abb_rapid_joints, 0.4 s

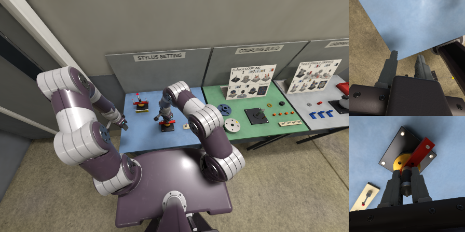R joints -27 57 28 71 0 25 69, 452 9 967, 0 0 -100, 67 74 0, 20. L joints 19 26 31 108 0 15 -54, 371 298 1081, 1 0 -100, -56 -83 0, 34. Torso joints 932. Base. Camera 7 -5 1791, 50 -5 -86, -11 -99 0
T_ROB_R: MoveAbsJ [-26.6,56.6,28.1,70.7,0.1,24.6,68.6], vmax, fine, tool0;
T_ROB_R: g_MoveTo 19.6;
T_ROB_L: MoveAbsJ [19.2,25.7,30.8,107.8,0.2,15.2,-53.6], vmax, fine, tool0;
T_ROB_L: g_MoveTo 33.8;
Set_torso [931.6];
Set_base [0.0,0.0,0.0];

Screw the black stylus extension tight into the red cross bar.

T_ROB_R: MoveAbsJ [-26.6,56.7,28.1,70.1,-0.4,25.4,118.1], vmax, fine, tool0;
T_ROB_R: g_MoveTo 0.0;
T_ROB_L: MoveAbsJ [19.2,25.8,30.8,107.7,0.2,15.3,-53.8], vmax, fine, tool0;
